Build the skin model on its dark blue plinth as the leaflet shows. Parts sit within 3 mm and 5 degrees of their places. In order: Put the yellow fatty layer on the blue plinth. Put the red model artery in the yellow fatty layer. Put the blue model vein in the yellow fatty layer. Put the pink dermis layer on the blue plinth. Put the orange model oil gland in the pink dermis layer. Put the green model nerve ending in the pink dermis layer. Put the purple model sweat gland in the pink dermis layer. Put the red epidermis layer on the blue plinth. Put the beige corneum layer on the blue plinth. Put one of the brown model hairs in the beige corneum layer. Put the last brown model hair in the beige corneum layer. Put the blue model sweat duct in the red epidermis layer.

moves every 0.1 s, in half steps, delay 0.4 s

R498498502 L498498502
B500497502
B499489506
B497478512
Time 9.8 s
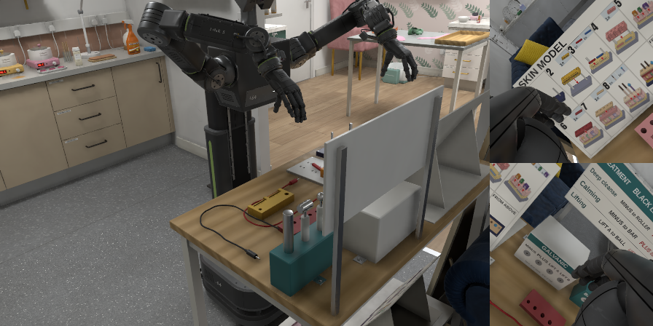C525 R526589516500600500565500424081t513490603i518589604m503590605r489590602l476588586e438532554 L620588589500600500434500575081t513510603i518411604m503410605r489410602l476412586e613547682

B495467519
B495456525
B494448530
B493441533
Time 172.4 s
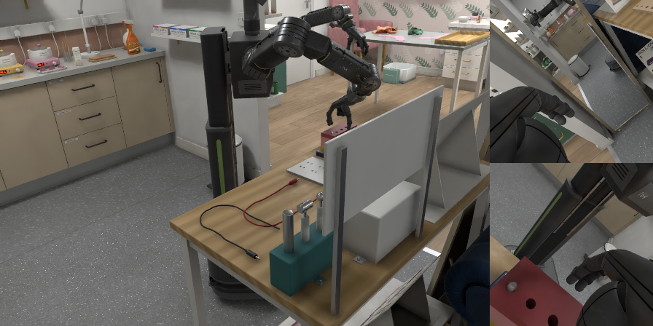C525 R577626596500600500431501573064t513501604i520577605m506578605r492534555l482533550e532548569 L624599745500600500430500572077t513505605i520416606m505416606r492466555l482467550e550575804

hold
hold
B500499499
B497494494
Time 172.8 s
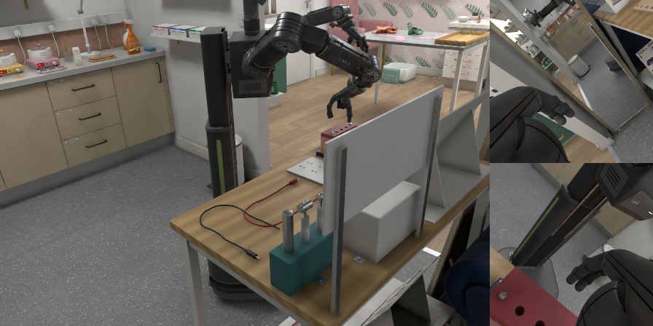C525 R577623596500600500431500573064t513501604i520577605m506578605r492534555l482533550e531546570 L624599745500600500430500572077t513505605i520416606m505416606r492466555l482467550e550574804

B493484485
R495500495 B488474476
B483464467
B478456459
B475449451
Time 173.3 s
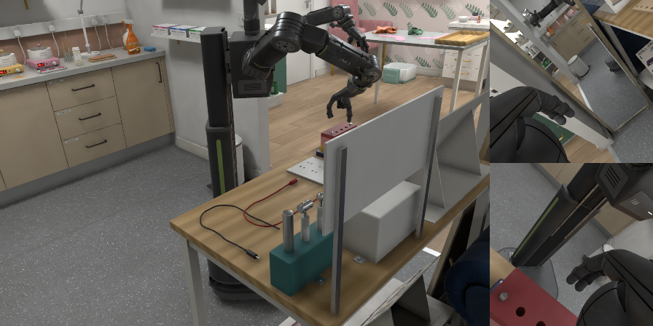C525 R575623595500600499432501574064t513501604i520577605m506578605r492534555l482533550e527545566 L624600743500600500431500572077t513505605i520416606m505416606r492466555l482467550e551574800

B472444446
B470440442
B468437440
B468436439
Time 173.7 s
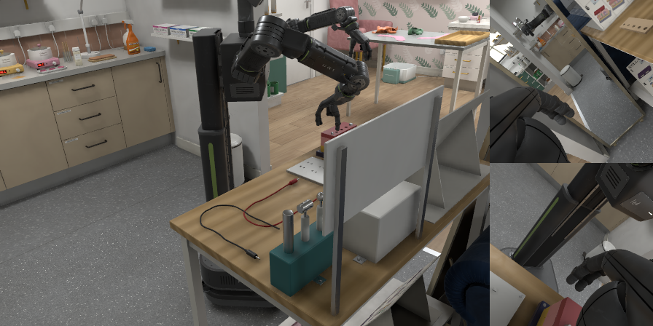C525 R554623567500600500442500581064t513501604i520577605m506578605r492534555l482533550e504546546 L619599708500600500440500580077t513505605i520416606m505416606r492466555l482467550e554574777

B468437440
B469440443
B472445447
B475451452
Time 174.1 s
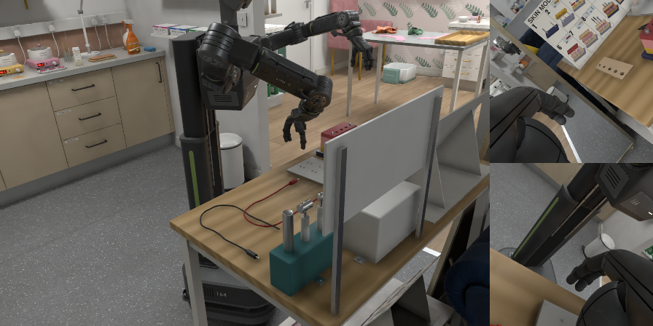C525 R523623537500600500454500589064t513501604i520577605m506578605r492534555l482533550e466546522 L609599668500600500453500588077t513505605i520416606m505416606r492466555l482467550e554574740

B479458459
B484465468
B489475477
B493485486
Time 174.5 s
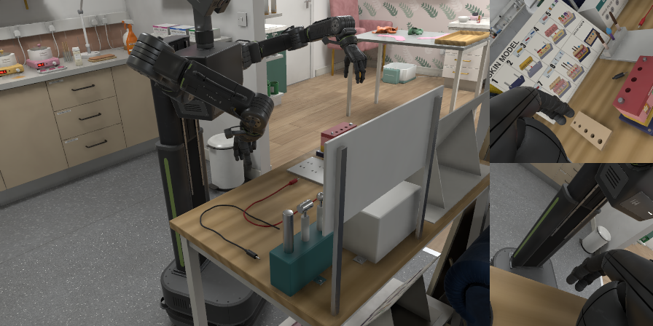C525 R485623511500600500469500595064t513501604i520577605m506578605r492534555l482533550e428546505 L590599625500600500467500594077t513505605i520416606m505416606r492466555l482467550e549574708

hold
hold
hold
hold
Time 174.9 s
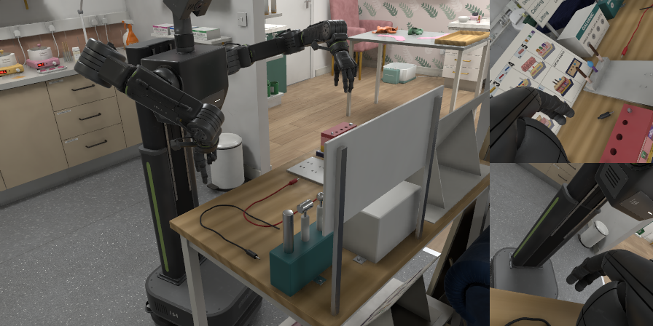C525 R462623499500600500477500597064t513501604i520577605m506578605r492534555l482533550e410545499 L577599603500600500476500597077t513505605i520416606m505416606r492466555l482467550e544574692

hold
L506508497500484500500t500502500i500498500m500498500
L520522499500468500500t500503499i500497499m500497499
L533534501500456500500
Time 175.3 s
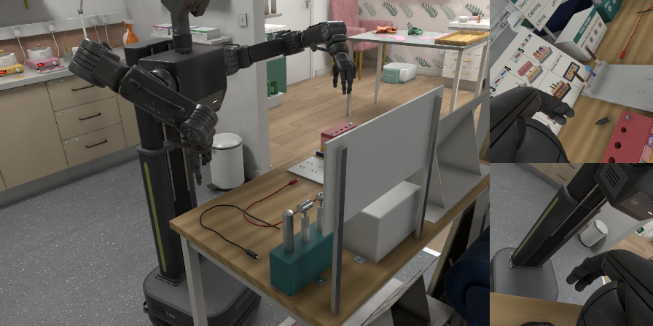C525 R463623499500600499478500597064t513501604i520577605m506578605r492534555l482533550e409546499 L578600604500600500476500597077t513505605i520416606m505416606r492466555l482467550e544574692

L536538500500450500500m500498500
L536536498500448498500t500501500
L534536497500448498500
L534536497500448498500
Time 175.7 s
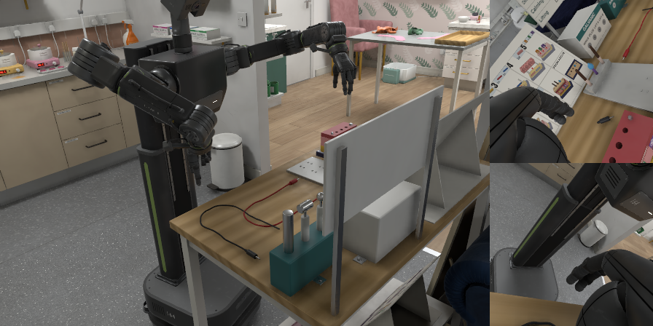C525 R462623499500600500477500597064t513501604i520577605m506578605r492534555l482533550e409546499 L580602604500600500464500593080t513507604i520415606m505414605r492466555l482467550e544575692

L536536496500448498500
L536538498500448498500
L536538498500448498500
L536538498500448498500e514504471
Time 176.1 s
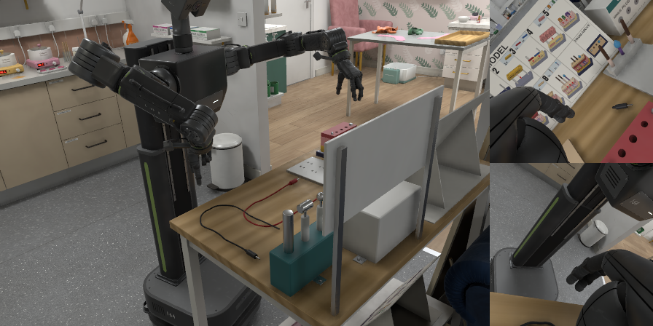C525 R462623499500600500477500597064t513501604i520577605m506578605r492534555l482533550e409546499 L586608603500600500440500580081t513509604i520416606m505412605r492466555l482467550e545576691

L536538498500448498500e515504467
L536538498500448498500e515500465
L534536497500448498500e516506461
L536536498500448498500e516508459
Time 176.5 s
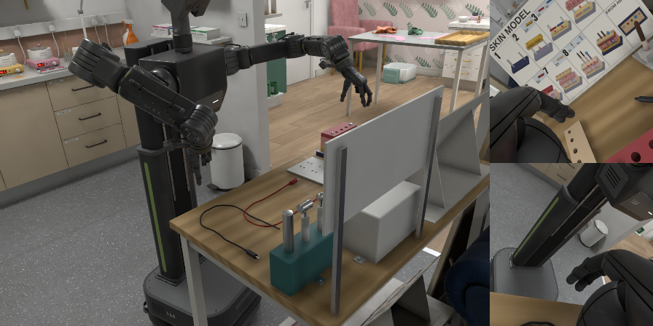C525 R462623499500600500477500597064t513501604i520577605m506578605r492534555l482533550e409545499 L592614603500600500420500560081t513508604i520416606m505412605r492466555l482467550e547577687

L536536498500448500500e517506453
L536538498500448500500e516496449
L536538498500448500500e515486445
L534536497500448498500e513478443
